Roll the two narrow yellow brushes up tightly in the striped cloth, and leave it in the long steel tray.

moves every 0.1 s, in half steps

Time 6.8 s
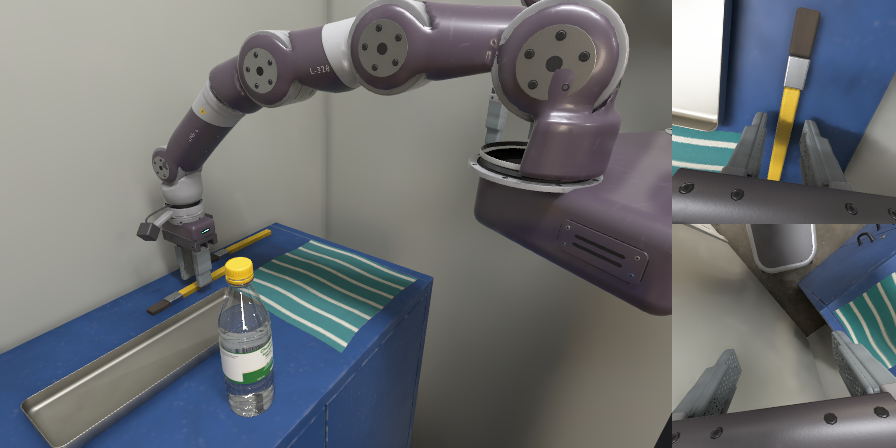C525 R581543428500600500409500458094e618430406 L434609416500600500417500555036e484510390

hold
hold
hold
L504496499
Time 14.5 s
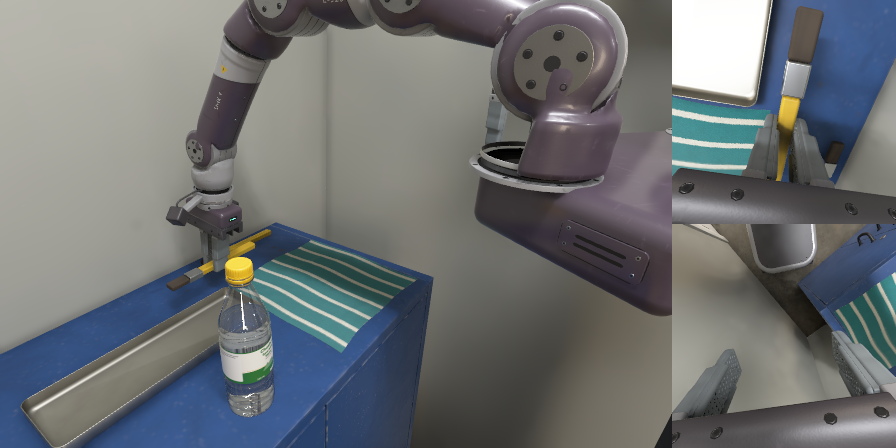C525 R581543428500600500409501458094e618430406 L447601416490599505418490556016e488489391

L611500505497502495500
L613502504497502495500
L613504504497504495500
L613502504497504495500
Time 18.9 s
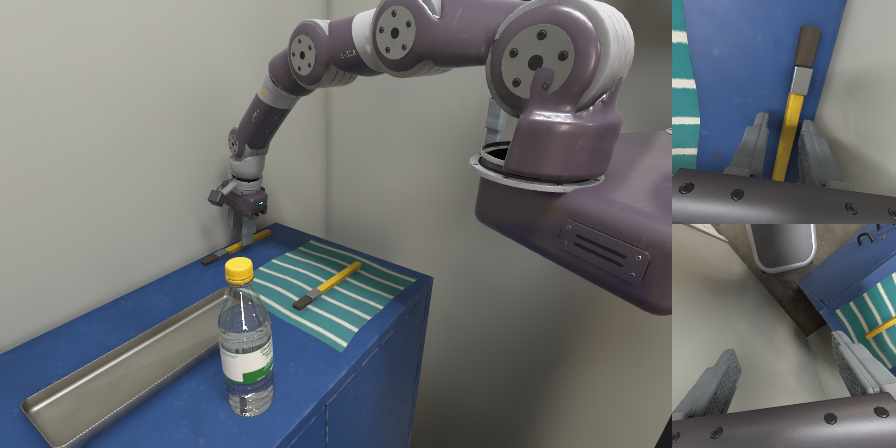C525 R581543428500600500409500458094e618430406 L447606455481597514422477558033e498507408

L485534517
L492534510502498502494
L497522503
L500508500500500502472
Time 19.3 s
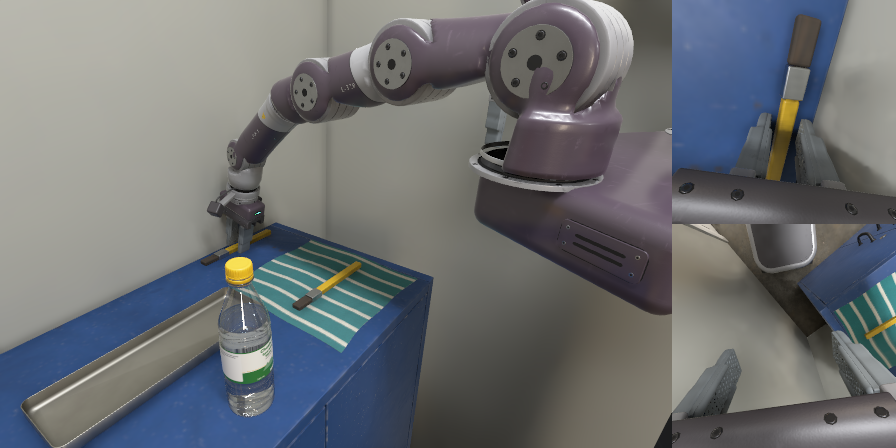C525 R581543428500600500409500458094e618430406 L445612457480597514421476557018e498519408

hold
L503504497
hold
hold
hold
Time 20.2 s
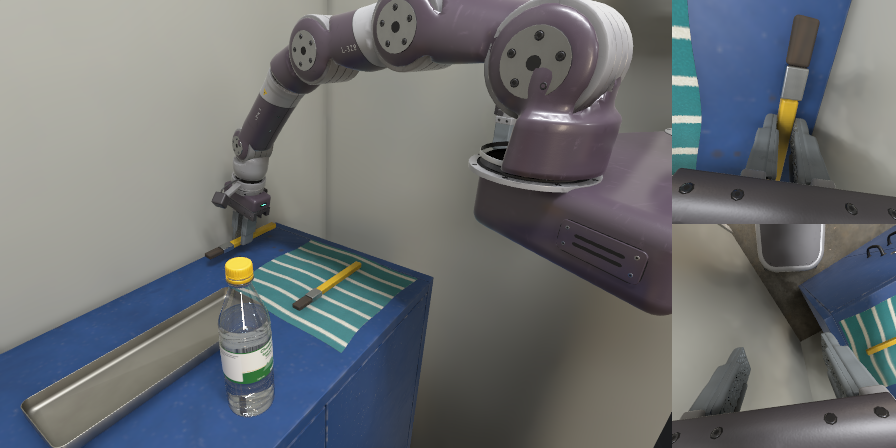C525 R584554430501600500418501443074e611435411 L450605453480597515422475557017e499502408

R526572509502466502500 L569468452492502491500
R524572509502464502489 L582486445489502488500
R523572511500464502500 L586498443491500488500
R523572513500466500490 L588500442491500488500
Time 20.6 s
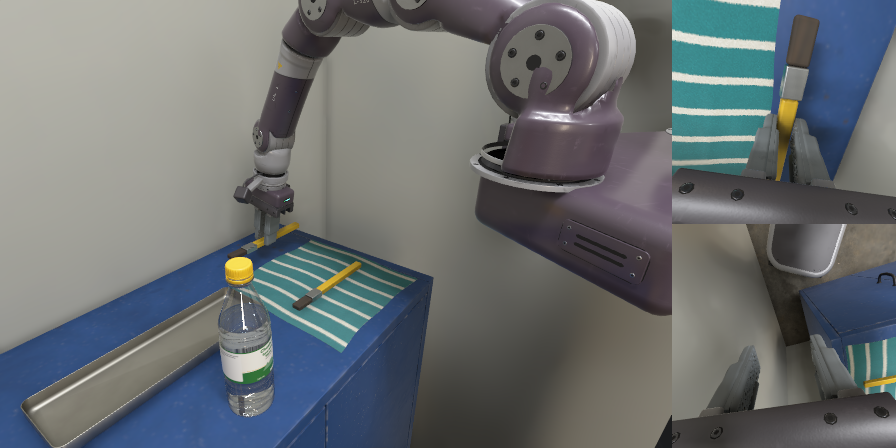C525 R588570432500600500436500423053e602445422 L466601443487599510421484559017e502488407

R523572513502466500500 L590500442489500486500
R523572511502464502490 L589500440489500486500
R523572509502464502500 L589500440491502486500
R523566509502468502500 L582498443491502488500
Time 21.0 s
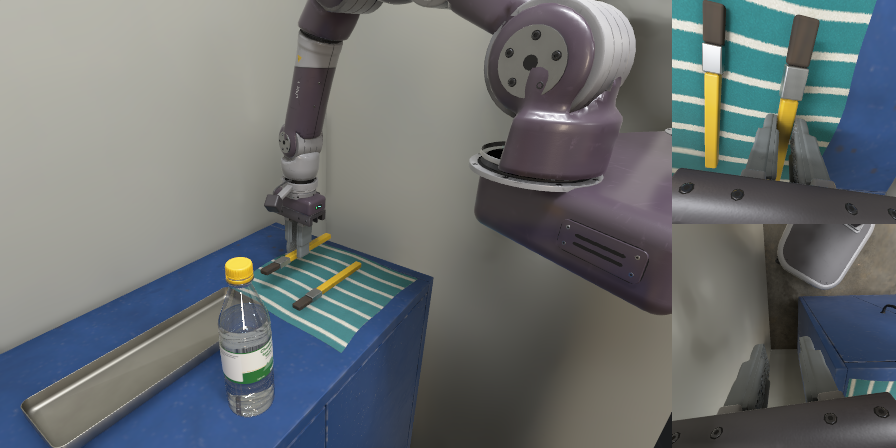C525 R593586435500600500458500409033e596459432 L484602430496600503420495560017e507481407

R515540505500480500500 L552498464494500491500
L519498486
R502500498
hold
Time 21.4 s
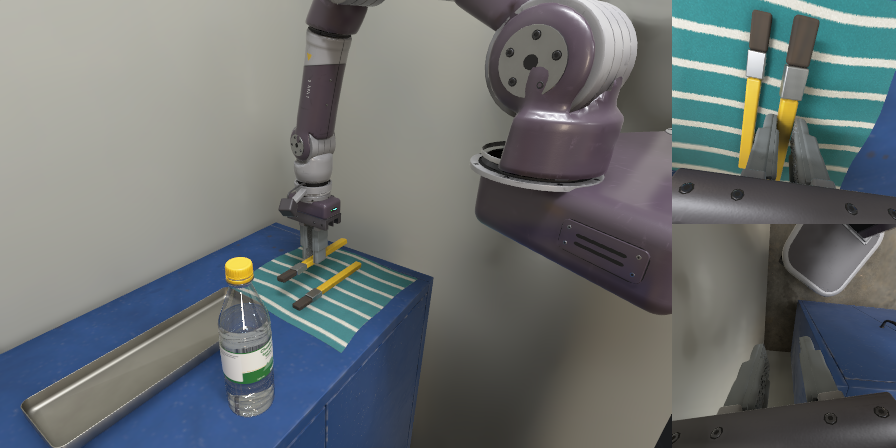C525 R594591436500600500467500406033e595464435 L491602426500600500420500560017e508479406

L504498499
L506498501 B500500501
L507498505 B500501503
L510498506500502500500 B500501505
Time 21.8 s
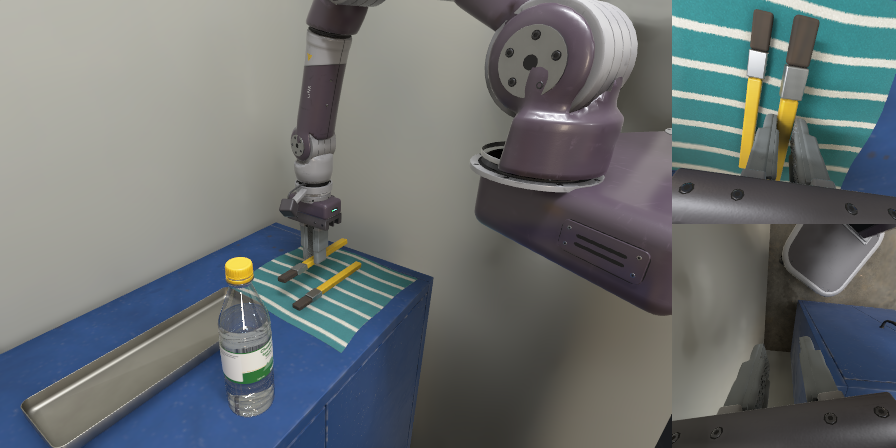C525 R594591436500600500467500406033e594464435 L491602426500600500420500560017e508480406

L510498510500504500500 B501502506
L513498514500504500500 B501502508
L516498517500504500500 B501503510
L520498518500506500500 B501503512
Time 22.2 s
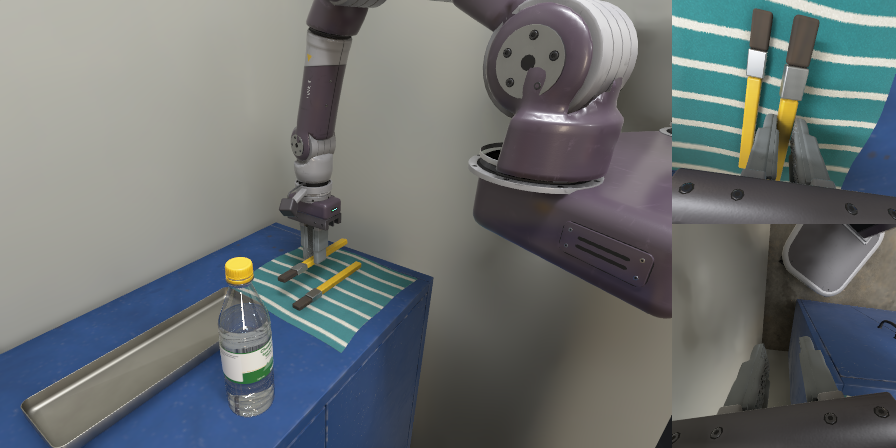C525 R591591435500600500469500405033e592464434 L491602426500600500420500560017e508480406

L523498520500506502500 B501503513
L524498524500506500500 B501504515
L526496527502506500500 B501505516
L529498529502506500500 B501505518
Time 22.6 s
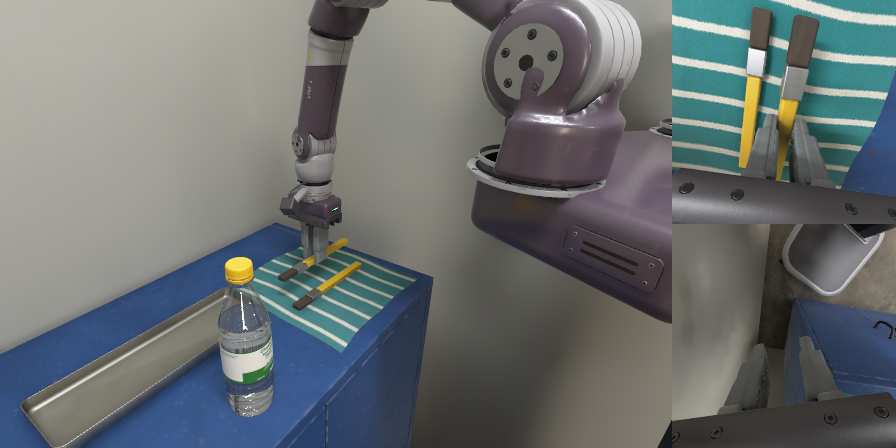C525 R586591434500600500473500404033e586464433 L491602427500600500420500560017e508480405

L531498528500508500500 B501505519
L531498530500510500500 B501505520
L534498534500510500500 B501505521
L536498535500508500500 B502505522
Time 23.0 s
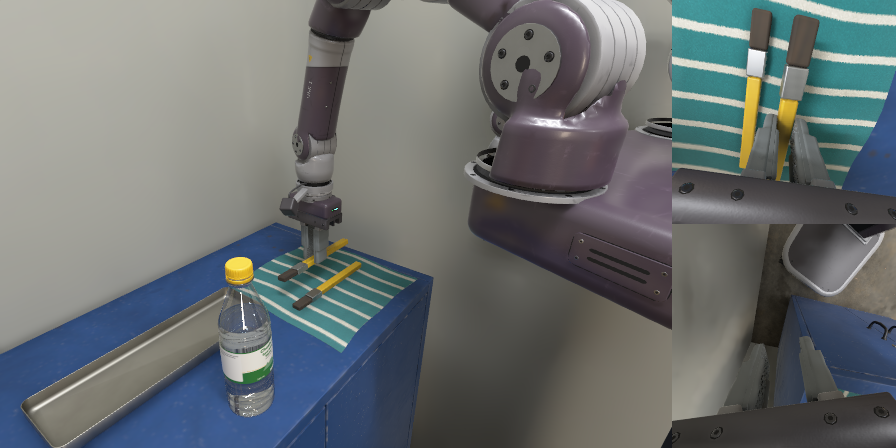C525 R579591432500600500479500402033e580464432 L491602426500600500421500561017e509481403

L536498535502508500500 B502506522
L537498537502510500500 B502506523
L537498537500510500500 B502506523
L539498537500510500500 B502506524
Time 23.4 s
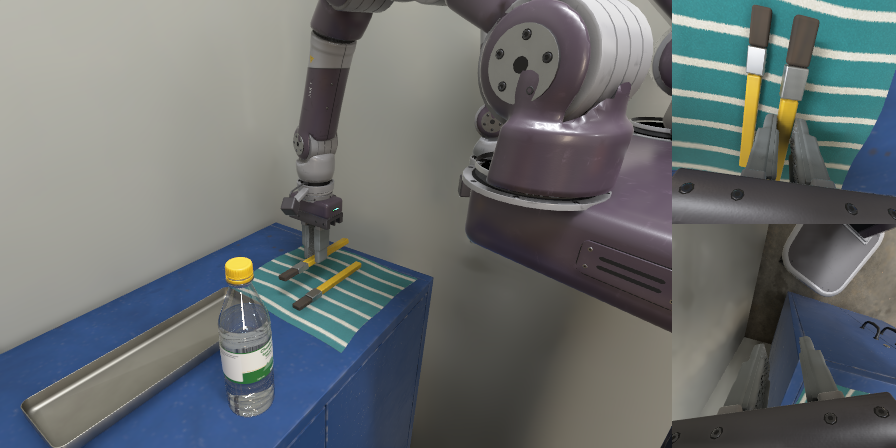C525 R571591430500600500486500401033e572464430 L492602427499600500421500561017e509482402

L539498537500510500500 B501507524
L537498537502510500500 B501507524
L537498537502510500500 B502506524
L537498537500510500500 B502506524
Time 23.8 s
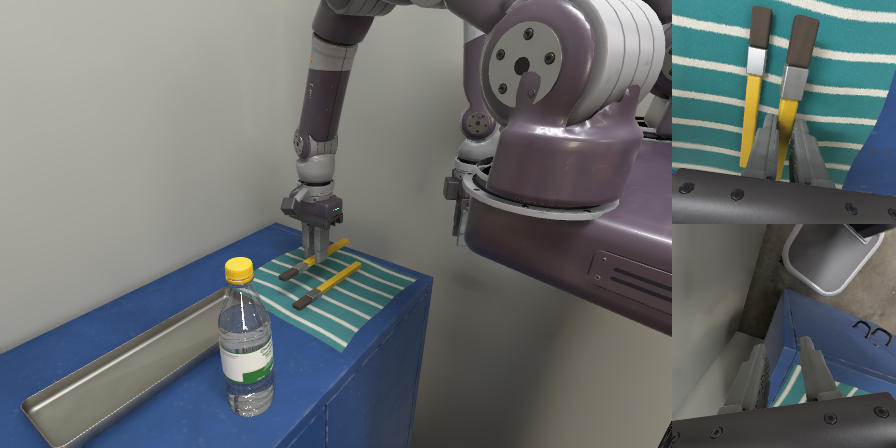C525 R564591427500600500494500400033e564464426 L492602427499600500421499561017e510483399

L537500537500508498500 B501506523
L536498535502508498500 B501506522
L534496534502510500500 B502505521
L533498530500508500500 B502505520
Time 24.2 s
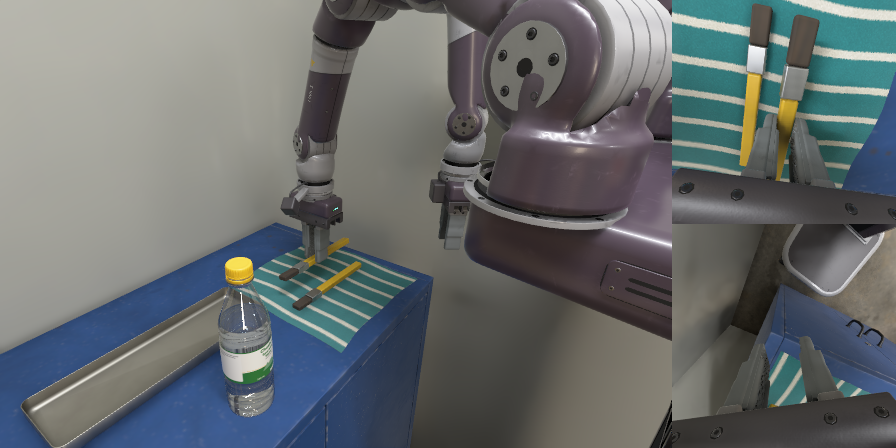C525 R556591424500600500501500400033e557464423 L492602427500600500421500561017e510484396

L531500530500508500500 B501505520
L529498531500508500500 B501505519
L528498527500508500500 B501505517
L525498523502506500500 B501504516
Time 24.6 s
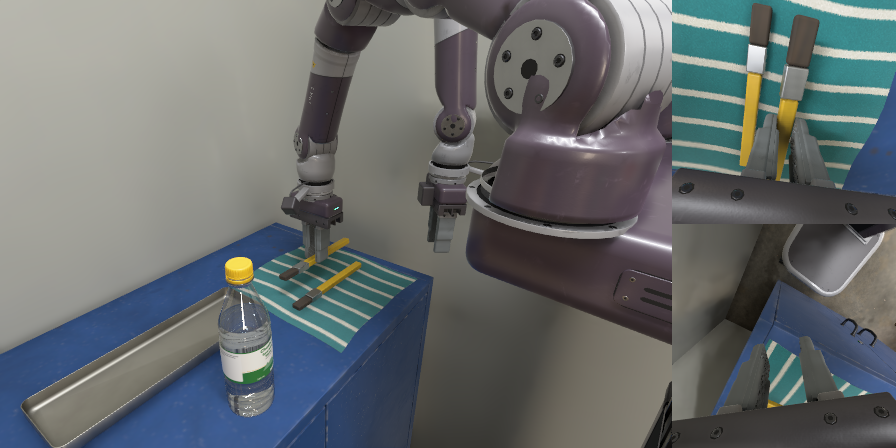C525 R551591420500600500506500400033e551464420 L492602427500600499421500561017e511486394

L523498522502506500500 B501504515
L521498520500506500500 B501503513
L518498517500504500500 B501503511
L516498515 B501503509
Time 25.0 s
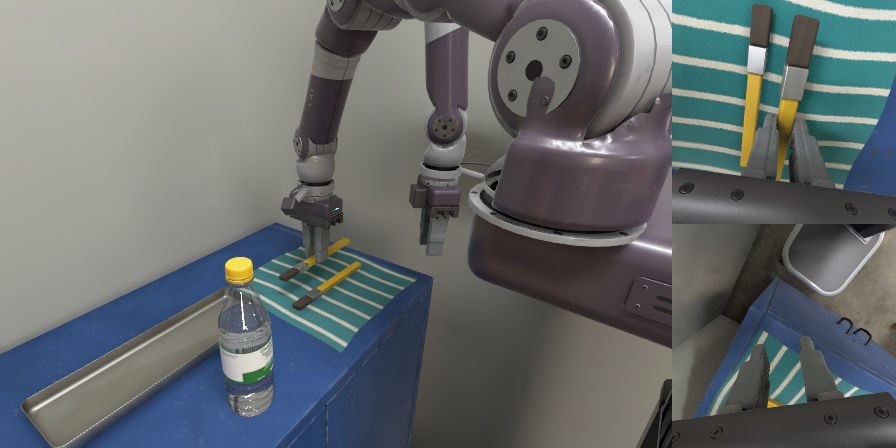C525 R547591418500600500510500401033e547464417 L492602427500600500421500561017e511487392

L513498512500502500500 B501502508
L510498508500504500500 B500501506
L507498505 B500501504
L504498501
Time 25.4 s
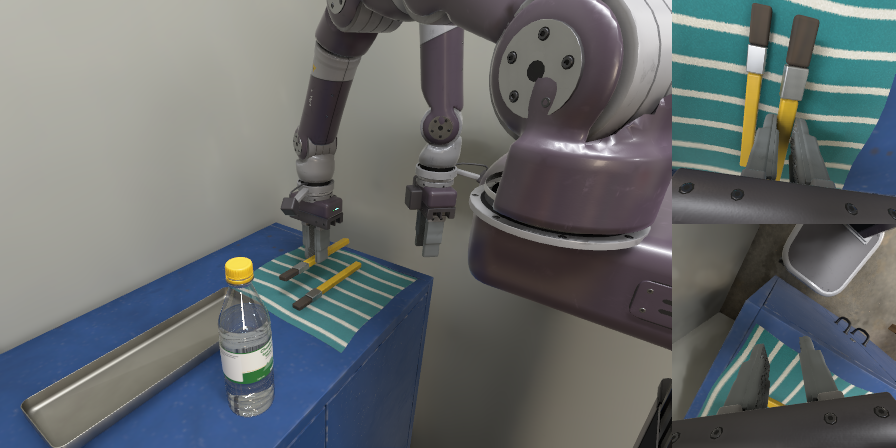C525 R545591417500600500512500401033e545464416 L492602427500600500421500561017e511488391

L502498500 B500500501
L502498500
hold
hold
hold
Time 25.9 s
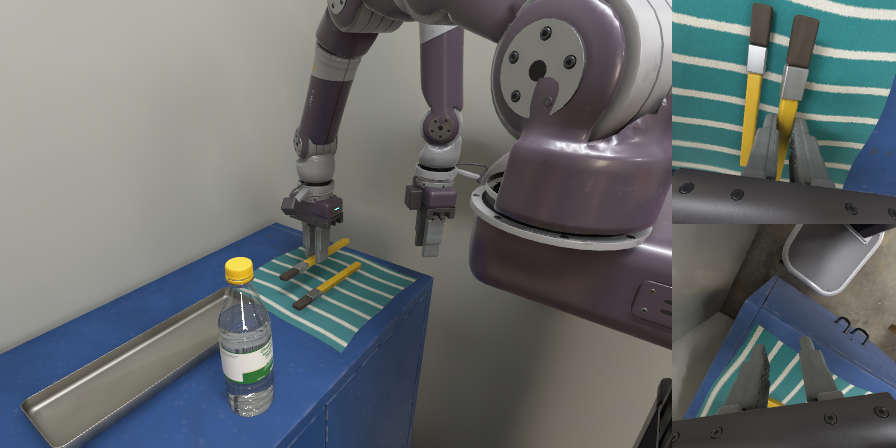C525 R545591417500600500513500401033e545464416 L492602427500600500421500561017e511488391

L516506480505500505500
L530514461508500510500
L532518460509500512500
L526520468506500511500
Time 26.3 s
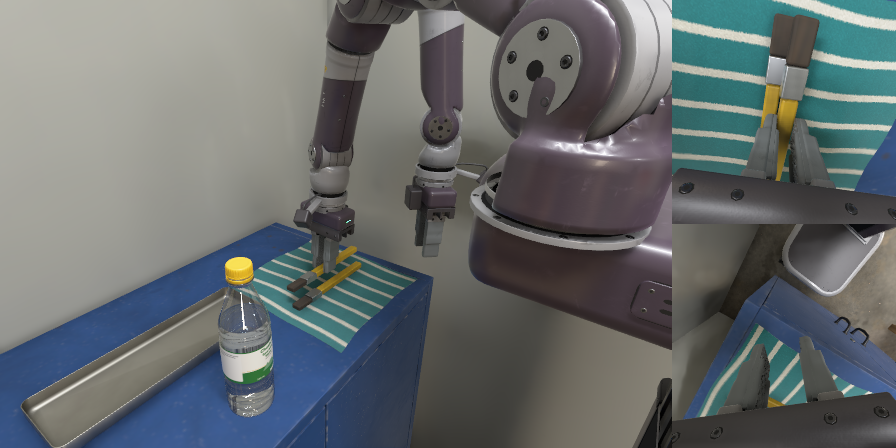C525 R545591417500600500513500401033e545464416 L497605421494600505421492561017e514485390

L515520483
L505520493502500500513
L500514498
L500504498500500500500
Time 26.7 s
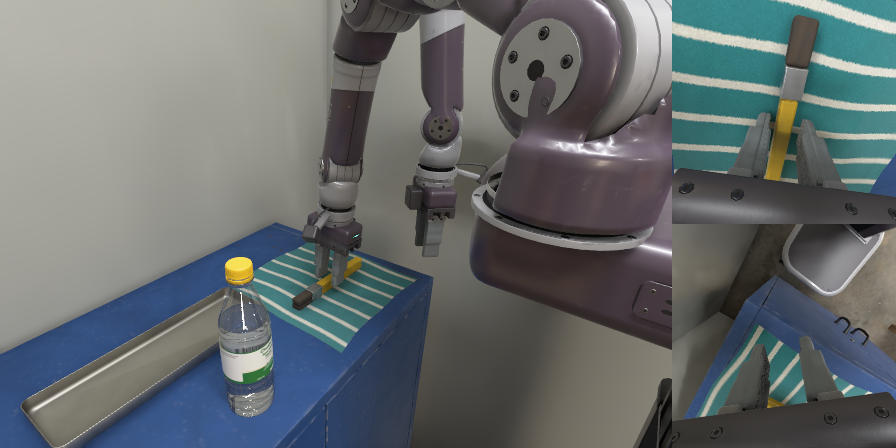C525 R545592417500600500513500401033e545464416 L498609419492599507421490561030e515488391

hold
hold
hold
hold
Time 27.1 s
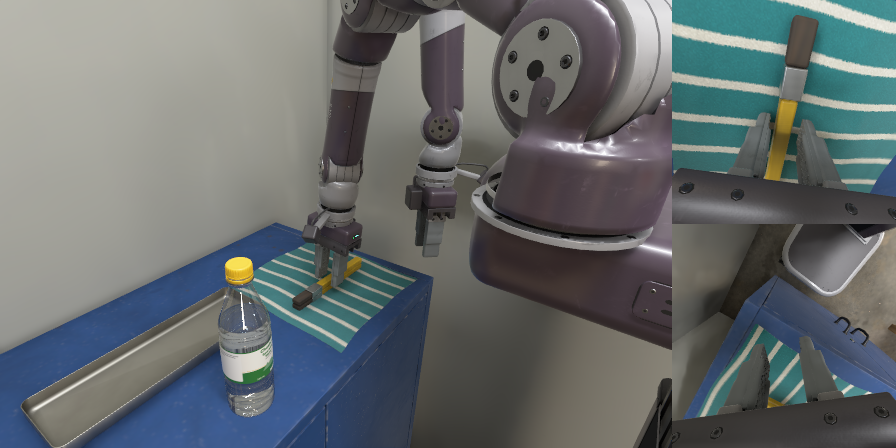C525 R545591417500600500513500401033e545464416 L498609419492599506421490561030e515488391

hold
hold
R496510501500486500500 L505474493
R490520502500470500500 L508452482
R488522503500464500500 L514464452497500497500
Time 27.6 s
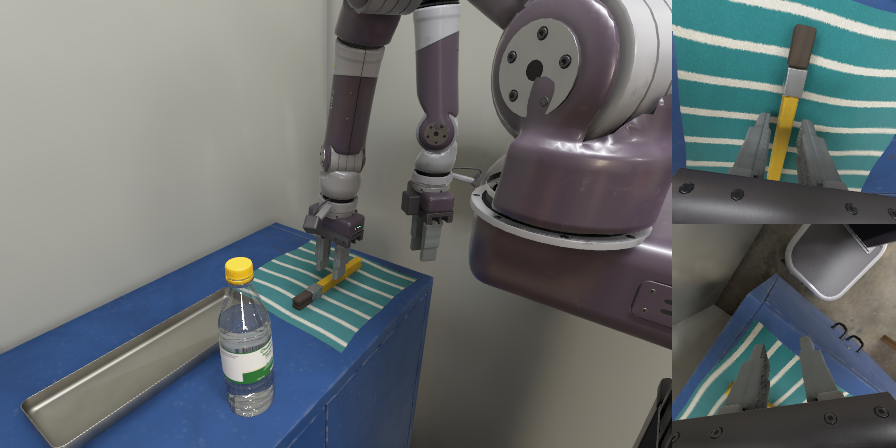C525 R543595417500600500527499404033e544467417 L499603417492599507421490561030e516483389

R488522503500466500500 L523488419495500495503
R488522501500466502500 L527500406494500493500
R488522501500466502500 L528502404494498493500
R488522503502466500500 L529502406494498493500
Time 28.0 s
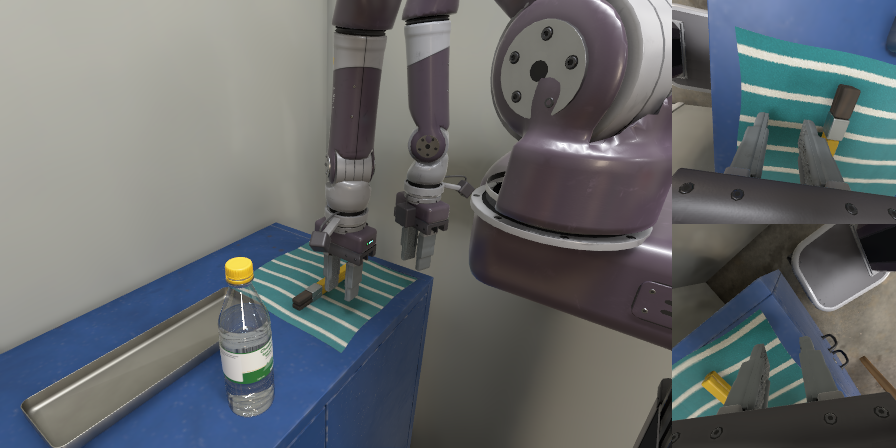C525 R540600418500600500551500414033e541472417 L505603397497600503420496560033e514478384

R489522504502466500500 L528504410495500495500
R486522503500466502500 L522518432495500497500
R488522503500466500500 L515530456497500497500
R489522504500466500500 L507520478
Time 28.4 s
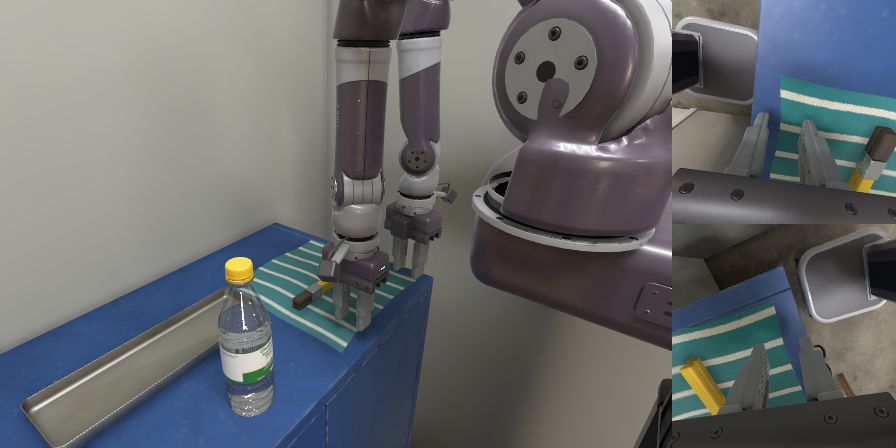C525 R537605419501600500572500430033e539477418 L509608384500600501420500561033e514481376

R487522505500468502500 L503506493
R494514501500480502500
L502498500
hold
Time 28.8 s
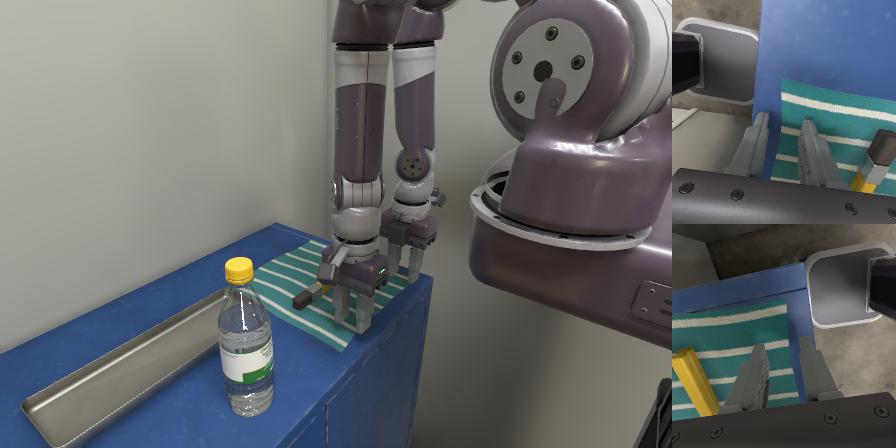C525 R536608419500600500580500440033e538481418 L509608384500600500420500561033e514481376

hold
hold
hold
R495514505500500500491 L495518503498500500491
R491526508 L490534508
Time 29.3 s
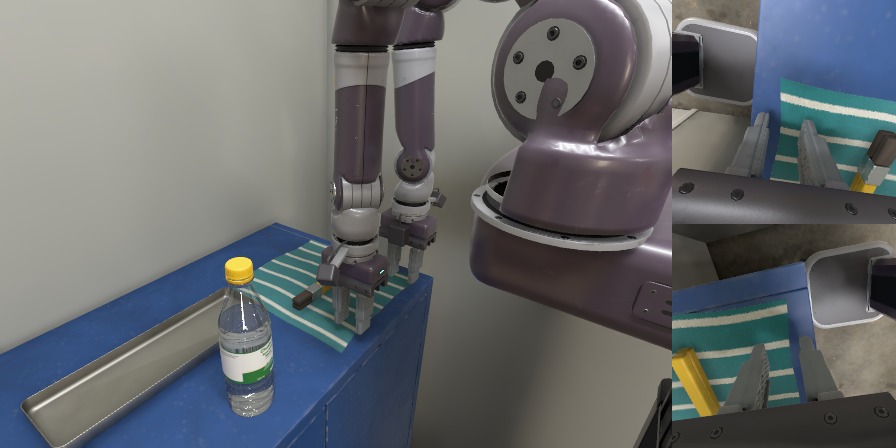C525 R536609420500600500580500440024e537482419 L508609384500600500420500561024e513483377

R495524505 L493526506
R498514502500500500500 L498512502
R504510499 L502506500
R503508497 L502504498
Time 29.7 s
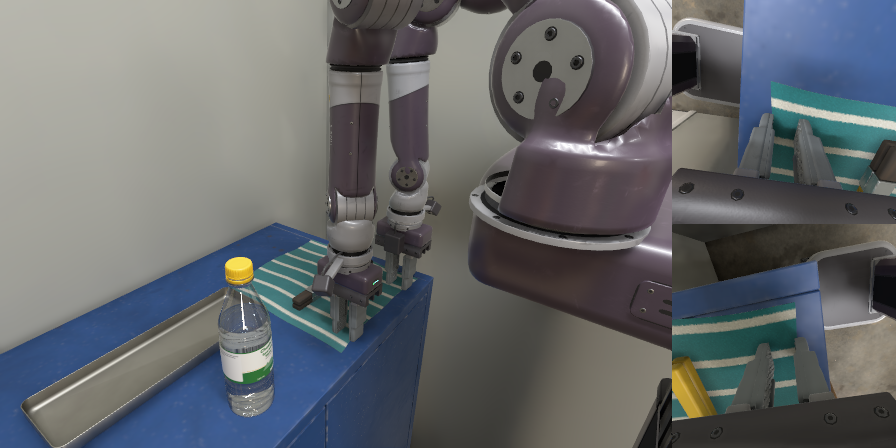C525 R535613421500600500580500440024e536486420 L507614385500600499420500561024e513487377

L502504498
hold
hold
R500502500
R500504500
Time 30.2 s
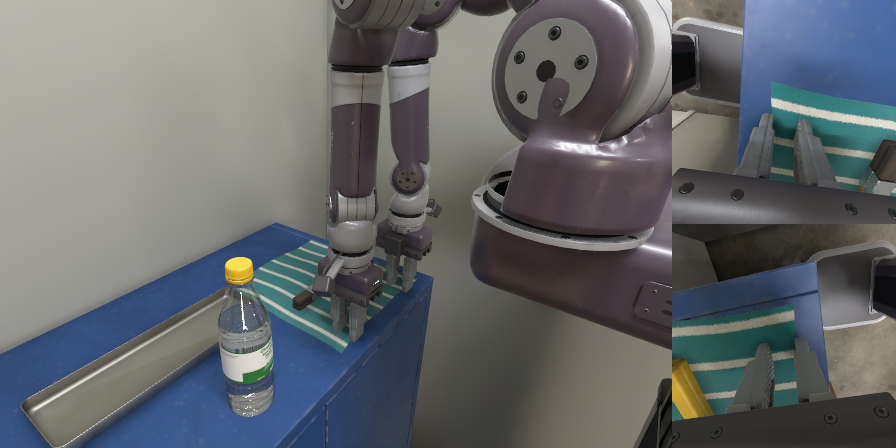C525 R535614421500600500580500440024e536487420 L507614385500600500420500561024e513487377

hold
hold
R498504502500500500490 L498504500500498500490
R495502503500500500490 L497502503500498500490
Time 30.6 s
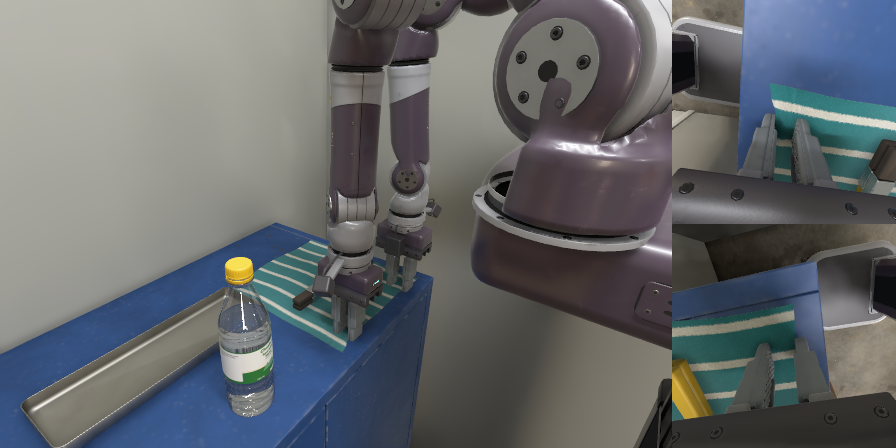C525 R535614421500600500580500440020e536487420 L507614385500600500420499560015e512487377

R493502506500500500490 L495502503500500498493
R493502506500500500493 L493502506500500500493
R497502503500500500494 L497502503498500500500
R500502500 L500502500498500500495
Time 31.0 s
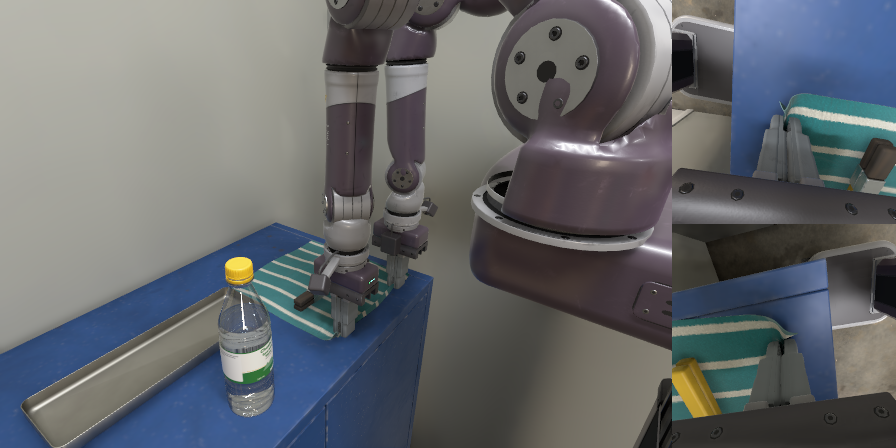C525 R533614422501600500580500440004e536487420 L505614386500600500420500560005e511487379

R500502500500500500495
hold
hold
hold
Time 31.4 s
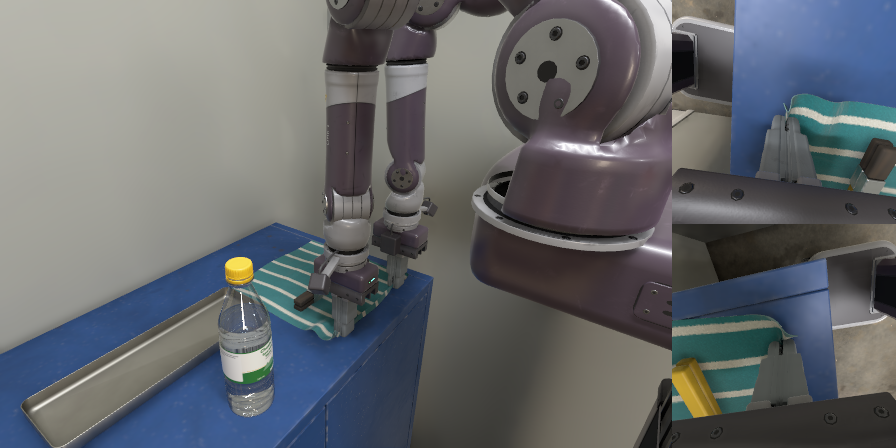C525 R533614422501600500580499440002e536487421 L505614386500600500420500560002e511487379

R490476508 L489478506
R477452517 L477452517
R475446518 L476444520
R479448517 L478448519
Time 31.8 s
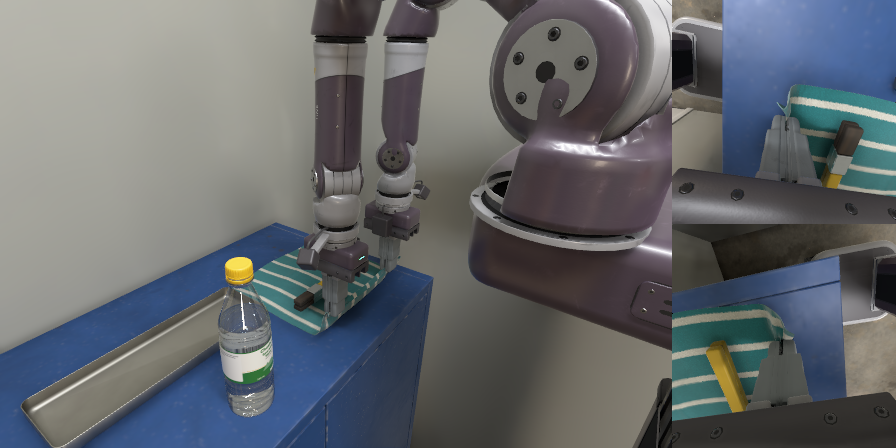C525 R528605425500600500580500440002e538480421 L501605390500600499420500560002e508480381

R481456514 L479454517
R481468514 L483468514
R483478514 L484480512
R482482512 L484482512
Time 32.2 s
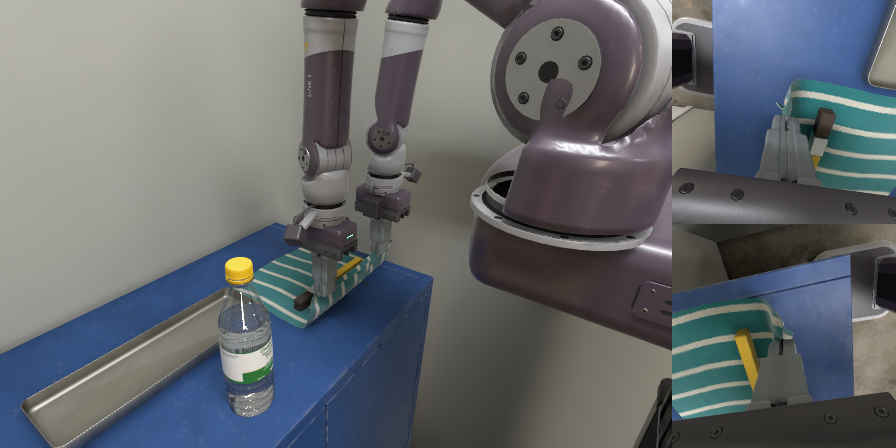C525 R524599429501600500580499440002e540473422 L496598393500600499420500560002e505473382

R482482512 L482480512502500500500
R475482518 L475480518
R461482529 L462482531
R449488538 L448490542
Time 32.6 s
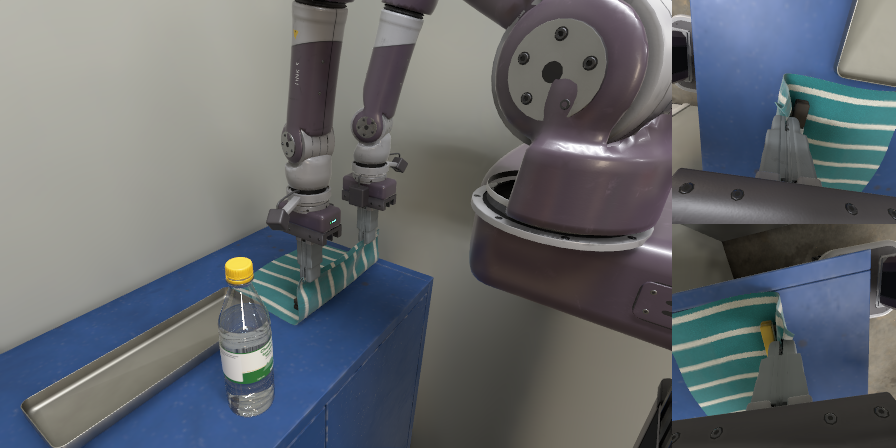C525 R517595434501600500580499440002e540472424 L489594399500600500420500560002e504471381

R442502543 L442504545
R445520540 L445520540
R456534534 L456534532
R469548525 L468548523
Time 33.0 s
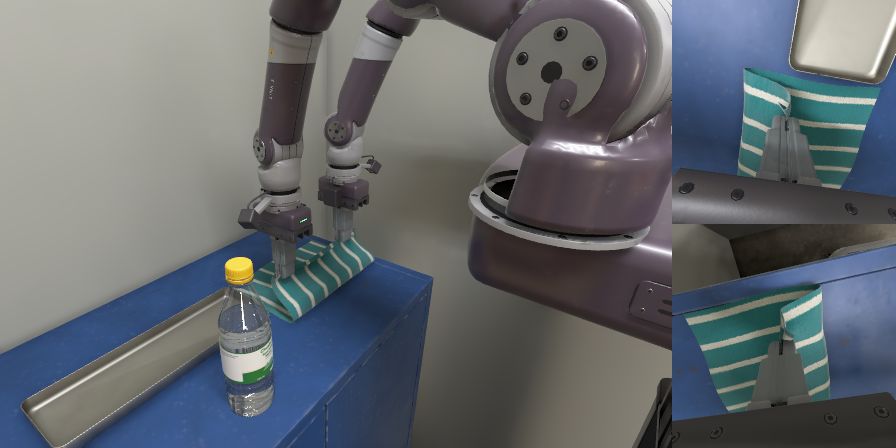C525 R505601443501600500580499440002e537480428 L478600407501600499420501560002e499479382

R481562514 L481562514
R489556506 L491558508
R497530503 L498530502
L502506500
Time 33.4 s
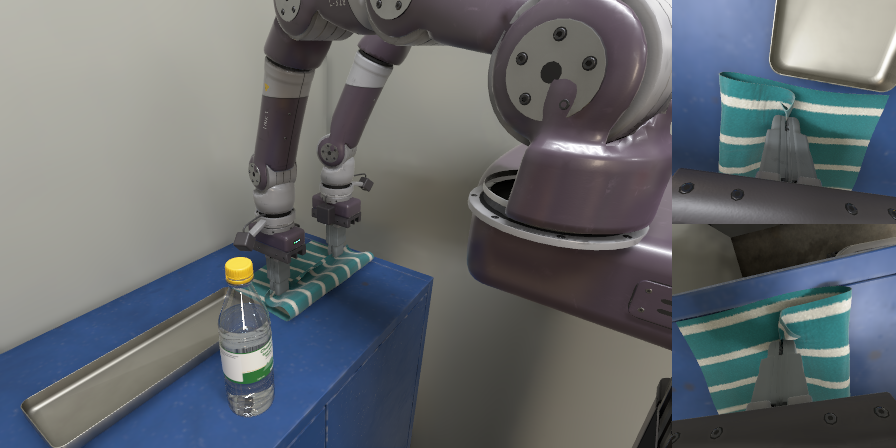C525 R503610445501600500580499440002e534491430 L475609409500600500420500560002e497490384

hold
L502498498
hold
hold
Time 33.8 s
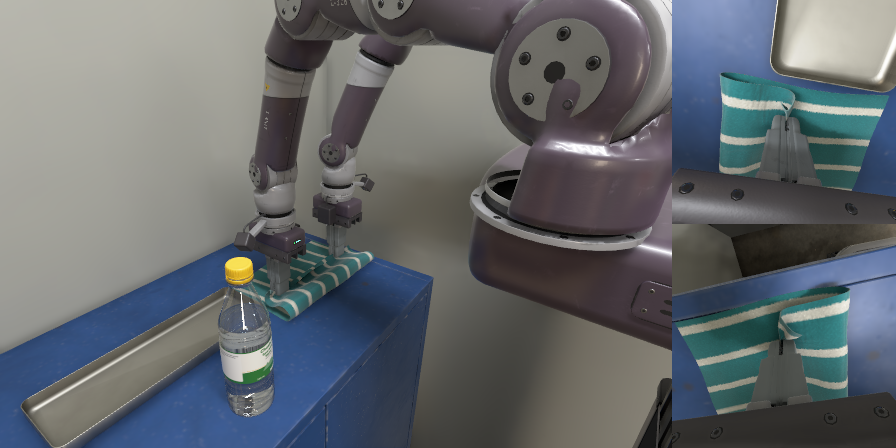C525 R503610445501600500580500440002e534491430 L475609409500600500420500560002e497490384

L500500498
hold
hold
hold
R502498498500500500522 L502498500500500500522
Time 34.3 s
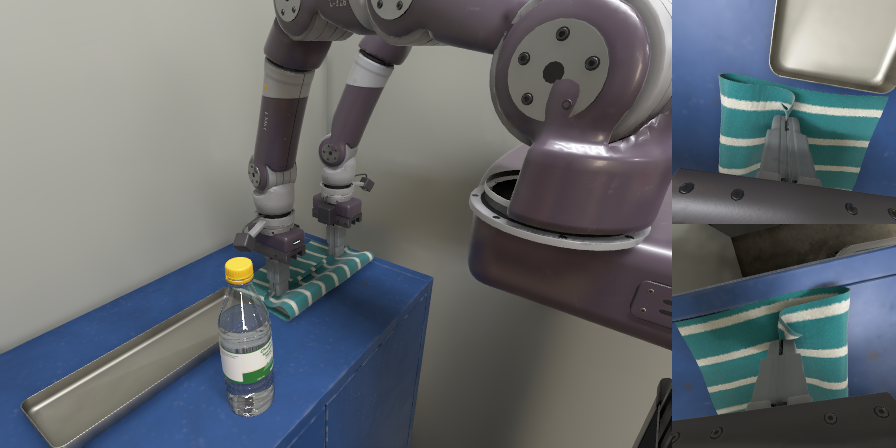C525 R503610445501600500580500440002e534491430 L475610409500600500420500560002e497490384

hold
hold
hold
R503490495504500507509 L505484495505500505512
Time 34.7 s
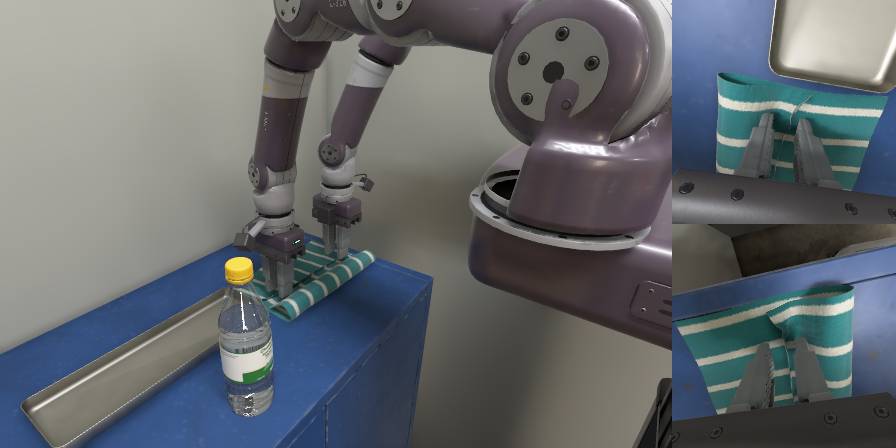C525 R503610444501600500580499440024e534491430 L475610409500600500420500560024e497490384

R505470485509500523500 L514452487518500517500
R508456472514500536510 L524434476530500524512
R512458461515500540500 L534436466532500526500
R514470452512500538509 L540454459530500526512
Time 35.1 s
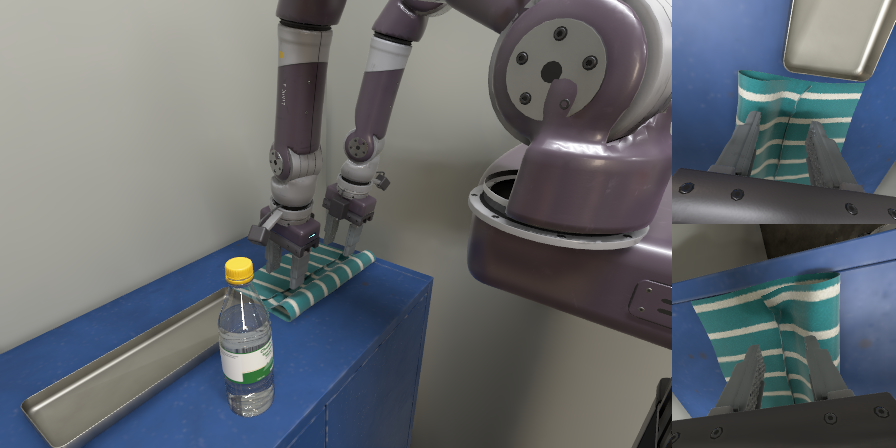C525 R505603439478597509577523441043e538480425 L480598404485597519422477558048e501475379

R512482442510500539500 L545472453530500526500
R507490447497498531500 L542474458529502518500
R498498464472494512500 L530460477522508507500
R491502477456490495500 L519448494516510499500
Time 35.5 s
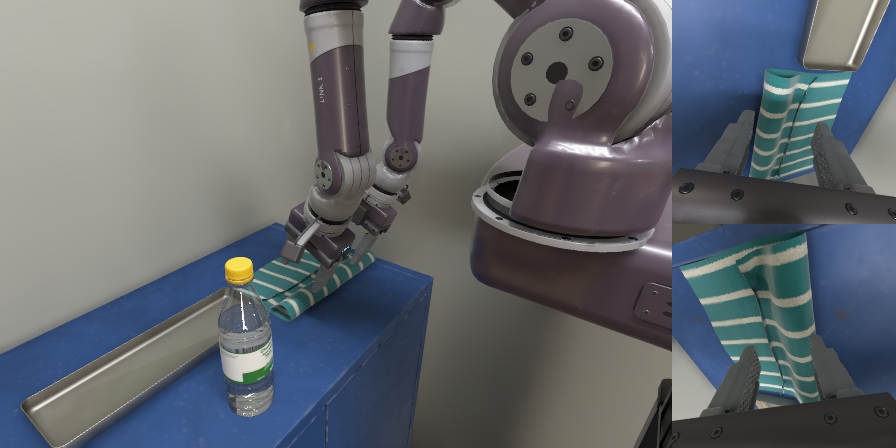C525 R506600428458591504572535440052e539479422 L488590396472588538428455552060e504470375

R493504487455490489500 L515446501514510497500
R496504489455490489500 L515444501514512497500
R496510489457490489500 L516440501518514496500
R498516490463492490500 L518442498518512496500
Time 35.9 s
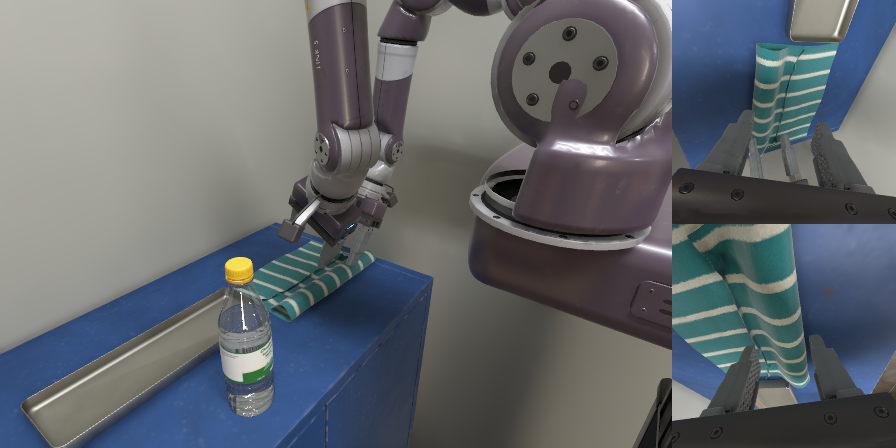C525 R504602424467589469578508438052e537482434 L491577396478583551431450553060e504460367

R501512496478494494500 L512464497512508497500
R502504500 L504488499
hold
hold
